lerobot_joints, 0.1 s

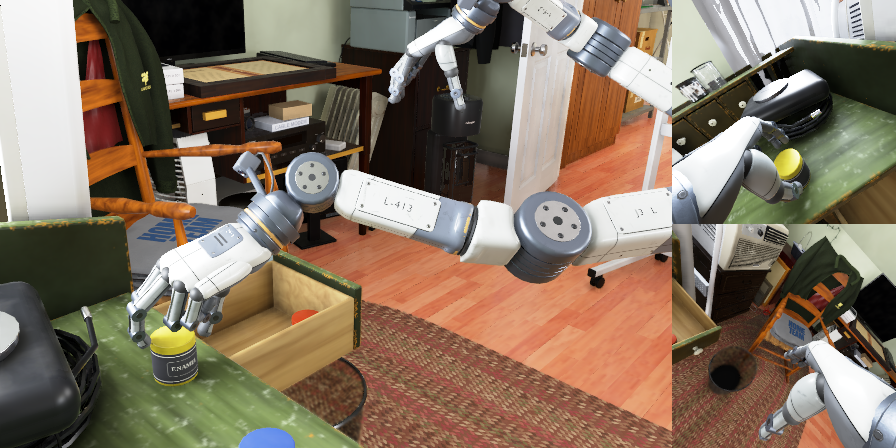R joints 117 3 -77 58 -105 95 -127, 530 31 1001, 0 0 -100, 100 0 0, 96, tips 15 -12 123, 21 106 124, 4 106 125, -13 107 122, -28 104 102. L joints 81 48 -45 34 22 -61 54, 589 603 838, 29 17 -94, -36 -90 -27, 61, tips 15 -9 125, 24 -85 125, 6 -85 125, -10 -40 66, -22 -39 59. Torso joints 351. Camera 132 1062 1217, 45 -81 -38, -87 -49 1
{"right_j1.pos": 117.1, "right_j2.pos": 3.1, "right_j3.pos": -77.4, "right_j4.pos": 57.9, "right_j5.pos": -104.8, "right_j6.pos": 94.8, "right_j7.pos": -126.9, "right_grip.pos": 100, "right_thumb_x.pos": 14.9, "right_thumb_y.pos": -12.0, "right_thumb_z.pos": 123.1, "right_index_x.pos": 21.1, "right_index_y.pos": 105.6, "right_index_z.pos": 124.2, "right_middle_x.pos": 3.9, "right_middle_y.pos": 106.3, "right_middle_z.pos": 125.3, "right_ring_x.pos": -12.6, "right_ring_y.pos": 106.7, "right_ring_z.pos": 121.6, "right_little_x.pos": -28.2, "right_little_y.pos": 104.3, "right_little_z.pos": 102.2, "left_j1.pos": 80.8, "left_j2.pos": 47.9, "left_j3.pos": -44.9, "left_j4.pos": 34.1, "left_j5.pos": 21.8, "left_j6.pos": -61.0, "left_j7.pos": 54.0, "left_grip.pos": 64, "left_thumb_x.pos": 14.9, "left_thumb_y.pos": -8.6, "left_thumb_z.pos": 124.6, "left_index_x.pos": 23.8, "left_index_y.pos": -84.5, "left_index_z.pos": 125.4, "left_middle_x.pos": 6.1, "left_middle_y.pos": -84.9, "left_middle_z.pos": 125.3, "left_ring_x.pos": -9.9, "left_ring_y.pos": -40.5, "left_ring_z.pos": 66.1, "left_little_x.pos": -21.6, "left_little_y.pos": -39.3, "left_little_z.pos": 59.4, "t1.pos": 351.4}

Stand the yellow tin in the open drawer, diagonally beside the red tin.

{"right_j1.pos": 117.1, "right_j2.pos": 3.1, "right_j3.pos": -77.4, "right_j4.pos": 57.9, "right_j5.pos": -104.8, "right_j6.pos": 94.8, "right_j7.pos": -126.9, "right_grip.pos": 100, "right_thumb_x.pos": 14.9, "right_thumb_y.pos": -12.0, "right_thumb_z.pos": 123.1, "right_index_x.pos": 21.1, "right_index_y.pos": 105.6, "right_index_z.pos": 124.3, "right_middle_x.pos": 3.9, "right_middle_y.pos": 106.3, "right_middle_z.pos": 125.3, "right_ring_x.pos": -12.6, "right_ring_y.pos": 106.7, "right_ring_z.pos": 121.6, "right_little_x.pos": -28.2, "right_little_y.pos": 104.3, "right_little_z.pos": 102.2, "left_j1.pos": 77.9, "left_j2.pos": 48.4, "left_j3.pos": -44.5, "left_j4.pos": 35.2, "left_j5.pos": 21.8, "left_j6.pos": -59.7, "left_j7.pos": 55.8, "left_grip.pos": 54, "left_thumb_x.pos": 14.9, "left_thumb_y.pos": -13.0, "left_thumb_z.pos": 124.6, "left_index_x.pos": 23.8, "left_index_y.pos": -79.3, "left_index_z.pos": 125.4, "left_middle_x.pos": 6.1, "left_middle_y.pos": -79.5, "left_middle_z.pos": 125.3, "left_ring_x.pos": -9.9, "left_ring_y.pos": -39.5, "left_ring_z.pos": 66.1, "left_little_x.pos": -21.4, "left_little_y.pos": -39.3, "left_little_z.pos": 59.4, "t1.pos": 351.4}
